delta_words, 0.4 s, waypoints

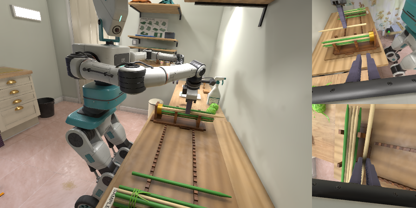R 202 324 735, 8 93 37, -19 38 -91, 11. L 166 250 1081, -18 58 -80, -97 0 23, 16. Base. Camera 467, 3 38 93, 100 -8 0

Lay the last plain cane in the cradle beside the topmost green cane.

R right 17 down 8 away 74 tipaway 7 tipright 3 close 3 L right 0 B500500500
